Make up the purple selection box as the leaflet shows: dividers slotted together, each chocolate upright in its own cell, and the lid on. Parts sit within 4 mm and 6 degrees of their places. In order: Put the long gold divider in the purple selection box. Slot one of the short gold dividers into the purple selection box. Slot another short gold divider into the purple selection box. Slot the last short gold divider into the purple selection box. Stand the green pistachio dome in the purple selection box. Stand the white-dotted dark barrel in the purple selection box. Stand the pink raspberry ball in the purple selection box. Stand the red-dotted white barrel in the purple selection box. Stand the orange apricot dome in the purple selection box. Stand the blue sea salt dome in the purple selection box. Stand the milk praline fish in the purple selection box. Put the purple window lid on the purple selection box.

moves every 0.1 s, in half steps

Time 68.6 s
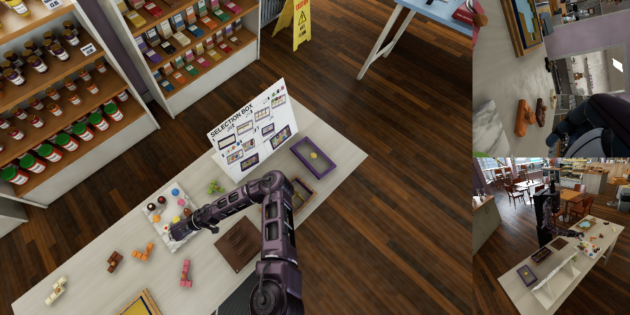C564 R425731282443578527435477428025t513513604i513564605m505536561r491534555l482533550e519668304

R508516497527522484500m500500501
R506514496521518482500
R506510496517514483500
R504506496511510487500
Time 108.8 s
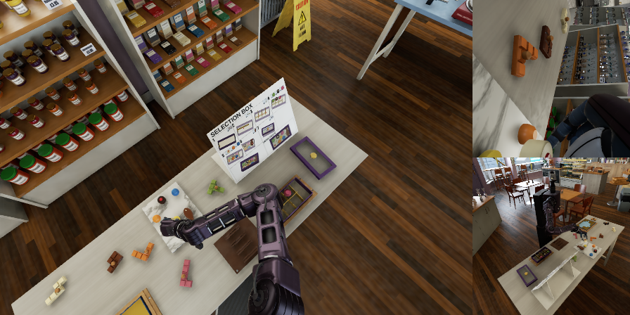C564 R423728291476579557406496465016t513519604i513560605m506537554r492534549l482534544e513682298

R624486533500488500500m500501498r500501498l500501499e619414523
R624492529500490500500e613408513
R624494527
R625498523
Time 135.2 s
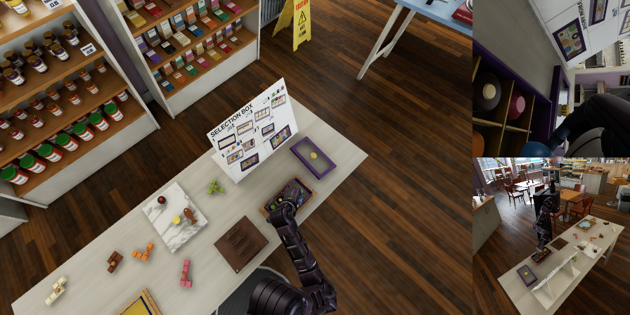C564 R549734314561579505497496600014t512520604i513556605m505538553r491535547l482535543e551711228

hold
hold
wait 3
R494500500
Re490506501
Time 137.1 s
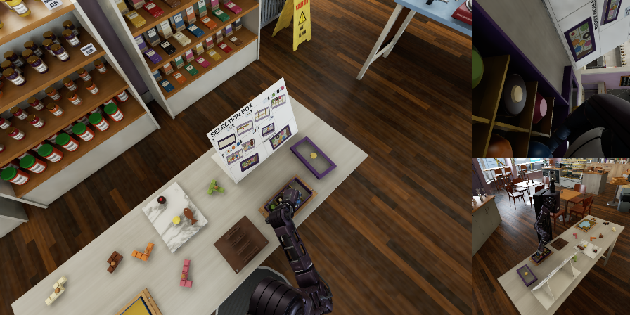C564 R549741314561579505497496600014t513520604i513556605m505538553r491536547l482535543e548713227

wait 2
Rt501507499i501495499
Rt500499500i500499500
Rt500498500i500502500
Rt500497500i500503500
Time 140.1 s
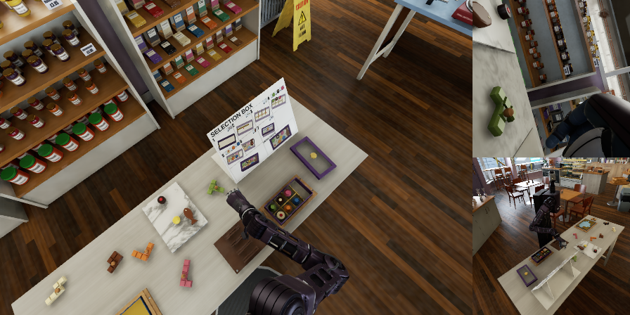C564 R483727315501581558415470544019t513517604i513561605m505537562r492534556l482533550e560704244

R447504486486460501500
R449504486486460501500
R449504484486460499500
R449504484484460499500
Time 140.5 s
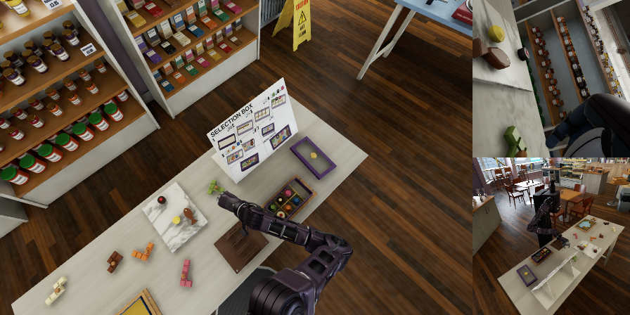C564 R473729312487586549406473523019t513517604i513561605m505537562r492534556l482533550e563695260

R451504484484460497500
R451504484482460497500
R451506484482462495500
R451506482482462493500
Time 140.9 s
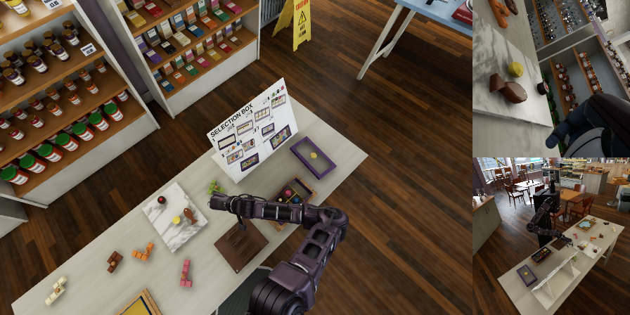C564 R465730309479591536403477503019t513517604i513561605m505537562r492534556l482533550e560681278

R451506480485462491500
R451506480485462491500
R455506483485464489500e426424575
R461504487487466487500e436468545
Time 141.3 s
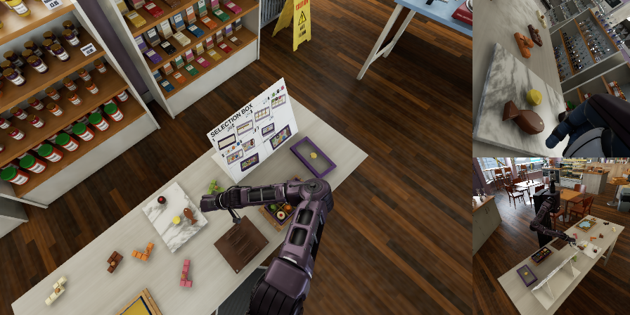C564 R455732305479596520404483479019t513517604i513561605m505537562r492534556l482533550e547666296

R461504485487466487500e450516518
R457504479487464487500e452550504
R454506472485462485500e444566498
R454506474487462483500
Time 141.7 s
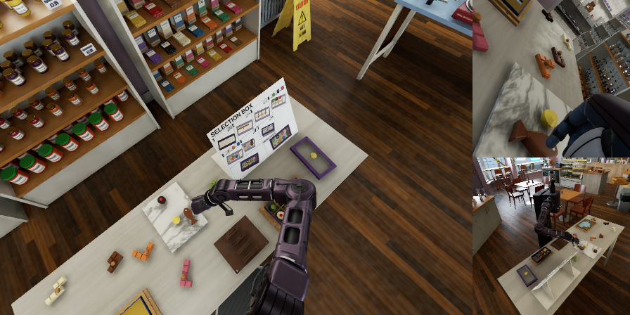C564 R448733302485599507410490458019t513517604i513561605m505537562r492534556l482533550e538672298

R456506475489464483500
R461506479491470485500
R469504482493476487500
R475502484495480488500
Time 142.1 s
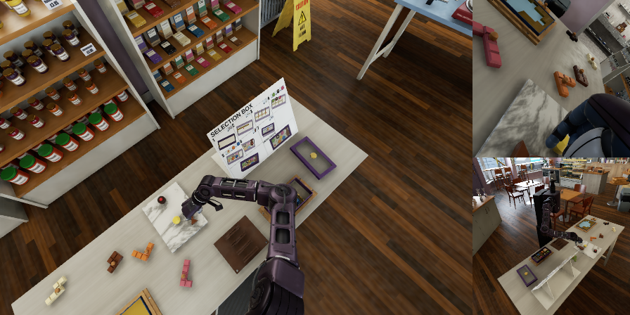C564 R441734298494600499419495442019t513517604i513561605m505537562r492534556l482533550e525681297

R481502487497484490500
hold
R496500496500496498500
R500500498
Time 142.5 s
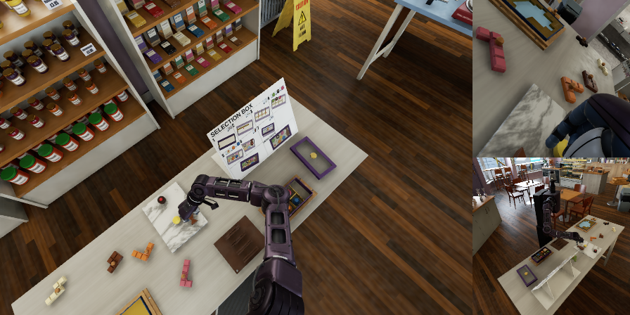C564 R439734297498600498423497437019t513517604i513561605m505537562r492534556l482533550e520683297

hold
R498500498
R492506495500502500500
R486516493500504500500
R486526495
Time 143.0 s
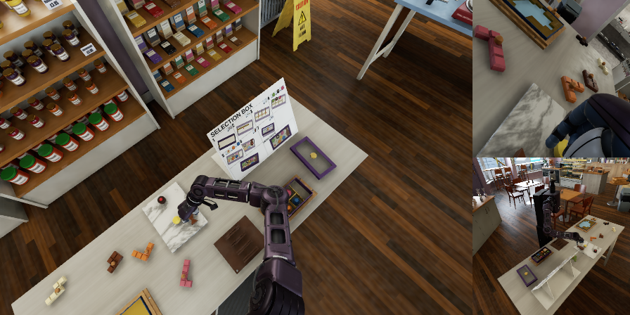C564 R438735296498600498422497437019t513517604i513561605m505537562r492534556l482533550e518684297

R490530495
R494530496
R498528498
R500526498
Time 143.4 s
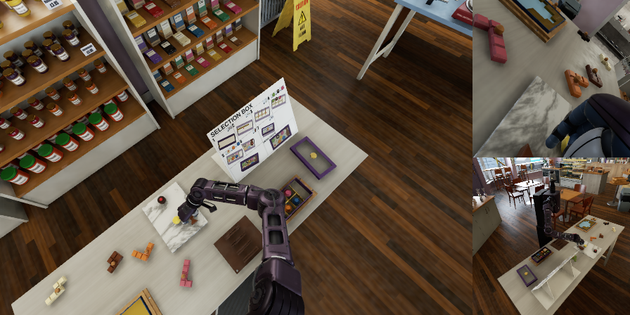C564 R436742296498600498422497438019t513517604i513561605m505537562r492534556l482533550e516687295

R500524498
R500516496
hold
R500500498
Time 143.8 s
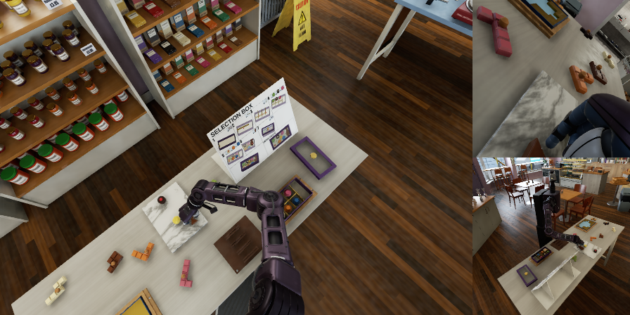C564 R437745296498600498422497438019t513517604i513561605m505537562r492534556l482533550e516688294

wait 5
R502500498
hold
hold
hold
Rt500505500i500495500
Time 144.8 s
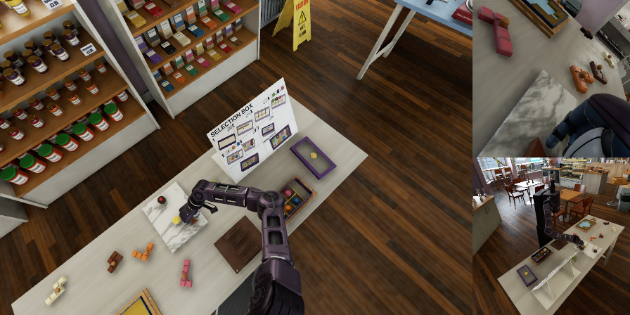C564 R437745296498600498422497438019t513517604i513561605m505537562r492534556l482533550e516688294

hold
Rt500505500i500495500
Rt500504500i500495500
Rt499504500i500495500
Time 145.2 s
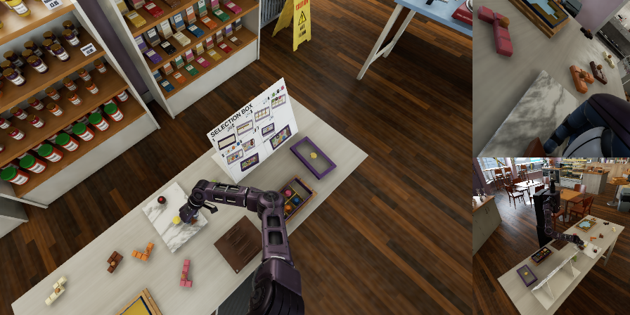C564 R437745296498600498422497438009t513524604i513554606m505537562r492534556l482533550e516688294

Rt499504500i500495500
Rt500504500i501494500
Rt500504500i501494500
Rt500505500i501494500
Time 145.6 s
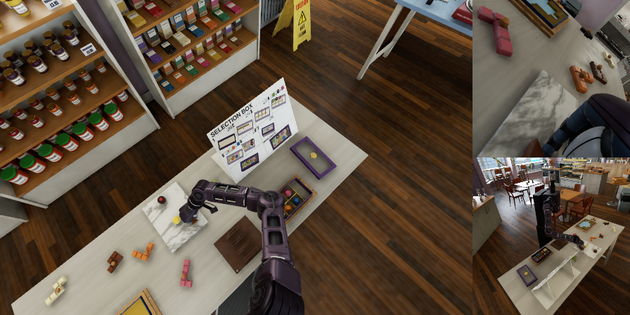C564 R437745296498600498422497438004t512527605i513550606m505537562r492534556l482533550e516688294

Rt500503499i500496498
Rt501508497i501492496m500500498r500500498l500500498
Rt501510497i501490496m500500497l501500498
R500492496t501510497r500500497
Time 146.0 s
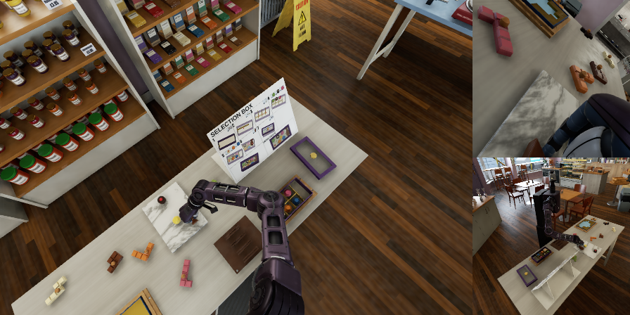C564 R437745296498600498422497438002t512528604i513548605m506537560r492533554l482533548e516688294

R500474496t501507498i501494498m500500497l501501498
R500454498500502500500t501505499i501495499r500500498l500500498
R502432500500504500500m500500497r500500498l500500498
R512420505500510500500m500500499r500501498l500501499
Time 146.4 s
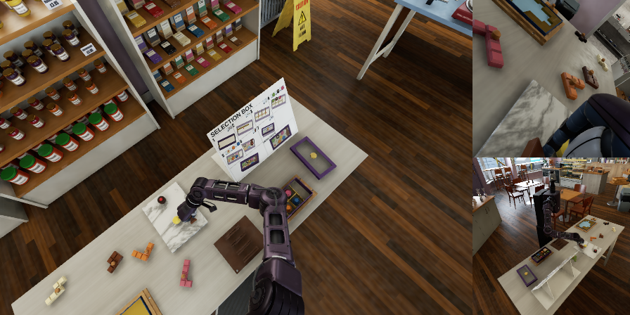C564 R437736296498600498421497439003t513528605i513549606m506537557r492533551l482533546e518685296

R527416516500522500500
R542428523500534500500t500506498i501493498
R552446528500542500500t500507498i501492497m500500499r500501499l500500499
R554462528500546500500t501509497
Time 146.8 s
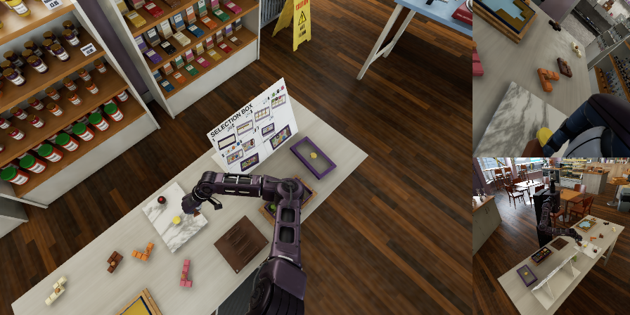C564 R445723301497600499409497459002t512528605i513548606m506537556r492535550l482534545e529674300

R554472528500546500500t501510497i501491497m500500498r500501498l500500498
R554476526500546500500t501511497i501490497m500500498
R554478526500546500500i502489496m500500498r500501498l500501499
R554478526500546500500l500501499
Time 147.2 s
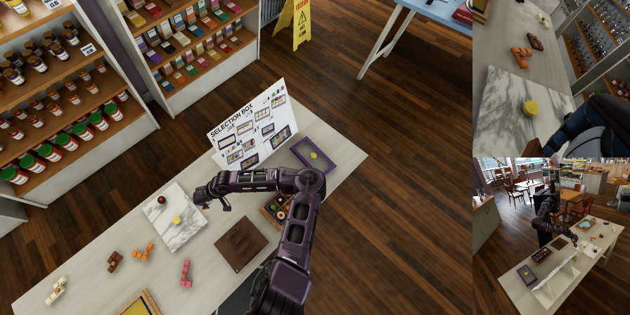C564 R456719307497600500401497489002t512528605i513548606m506537554r492536548l482535544e541657301

R554480526500546500500
R554482524500544500500e511386493
R554484522500544500500
R555486520500546500500
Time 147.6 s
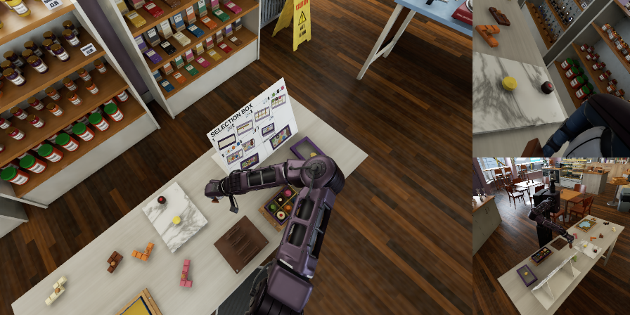C564 R465716311497600501401497515002t512528605i514548605m506537554r492536547l482535543e544635300

R557488520498546500500t501510497i501492497m500501499
R557490520500548500500t501506498i501495498
R557492520500546500500t501505499i501496499m500500501r500500501l500500501
R555492518500546500500m500499502r500499502l501499502
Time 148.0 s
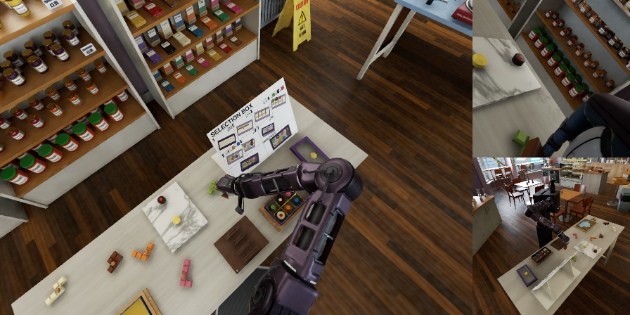C564 R478713316497600502412496547003t513528605i514549606m506538554r492536548l482535543e551630295

R555494518500546500500m500499503
R557496518500546500500
R557500518500546500500
R557500516500546498500
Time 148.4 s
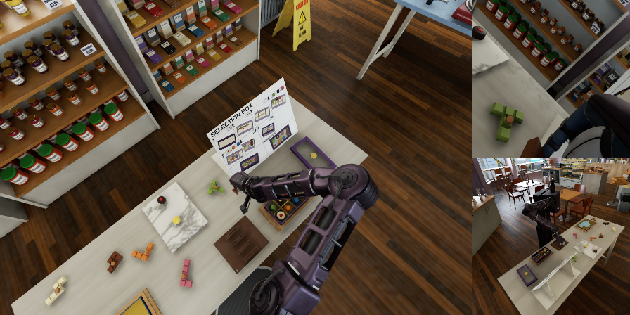C564 R489713320497600502430496572002t513528605i514549606m506537556r492535549l482534545e557628290

R555502516500546498500
R557502516500546498500
R557504514500546500500
R557506514500546500500
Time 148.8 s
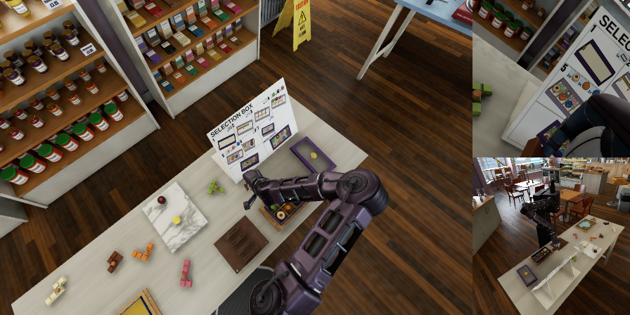C564 R499713322498600503452497588002t513528605i514549606m506537556r492535549l482534545e561627287

R557508512500544500500
R557510514500544498500
R557510512502546498500
R557512512500546498500
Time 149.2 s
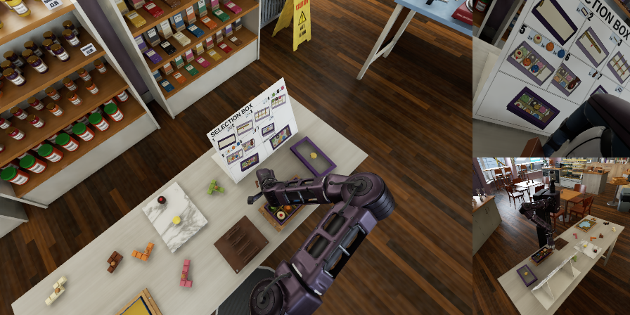C564 R512716325499600504484496599002t513528605i514549606m506537556r492535549l482534545e563627285

R559514510500546498500i500494498m500500501r500500501l500500501
R559516510500546498500
R560516508500546500500t501505498
R560518508500546500500i501495498
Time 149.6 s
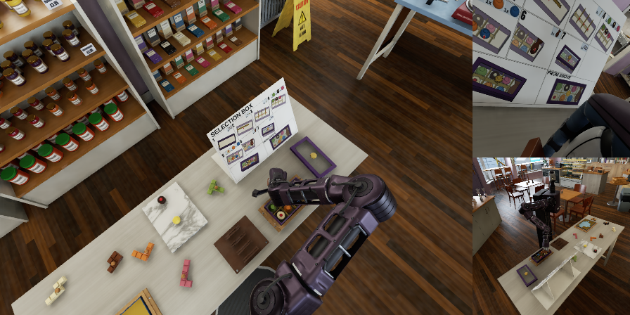C564 R524719328500600503515497599003t513528605i513548606m506537557r492535550l482534546e564628284

R560520508500546500500
R558522508500546498500
R558522506500544498500t501506499
R558522506500544498500t501507498i501494498m500500499
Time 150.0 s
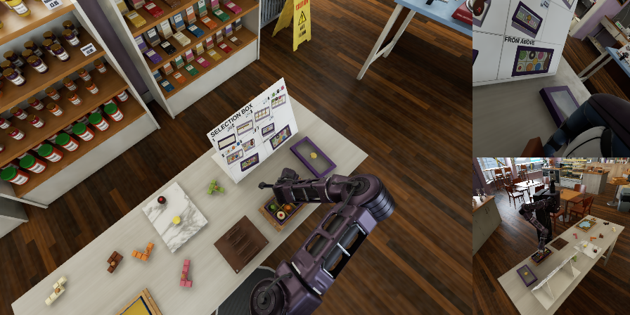C564 R534723329501600503540497591003t513528604i513549605m506537557r492535550l482534546e564629284

R560524506500544500500t500505499i500495499
R558524504500544500500
R552524504500540498500t500506498i501494498
R542520503500534498500i501493498
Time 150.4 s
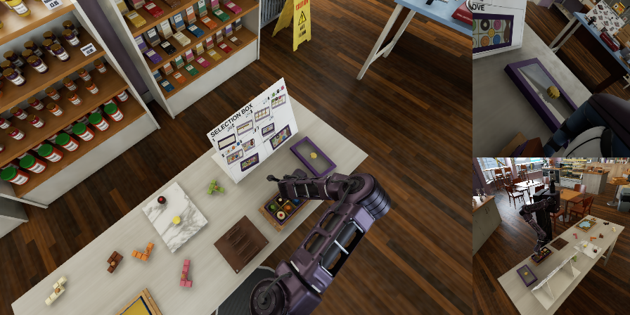C564 R547728330502600502567497574002t513528604i513548606m506537556r492535550l482534546e564632286

R536518503500528498500t501508498i501492498r500500499l500500499
R526512500500522500500t501505499i501495499
R514506499
Ri501495498
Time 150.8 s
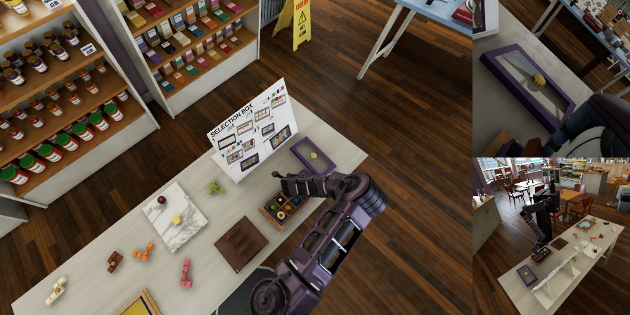C564 R552730331502600502575497566003t513528605i514548606m506537556r492535550l482534545e563633287

Rr500500501l500500501
hold
hold
hold
R496506500500502494500
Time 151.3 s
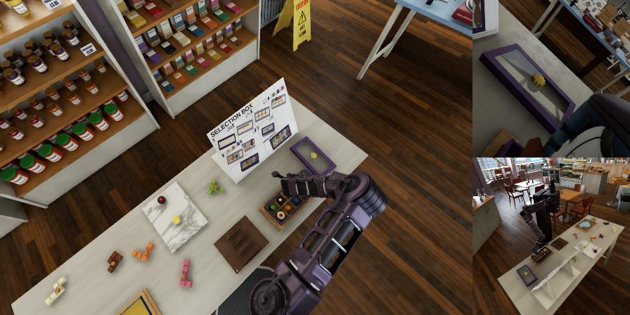C564 R552730331502600502575497566003t513528605i514548606m506537556r492535551l482534546e563633287

R496514500501502488500
R494524500501502484500
R496528500501502486500
R496528500
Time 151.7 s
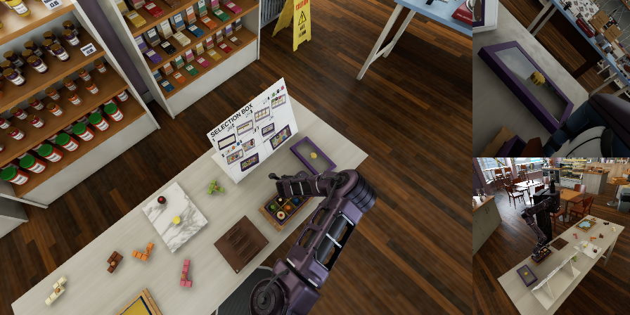C564 R551734331511599503576490565003t513528605i514548606m506537556r492535551l482534546e559637291

R498526500
R498524498
R496524498
R494520496
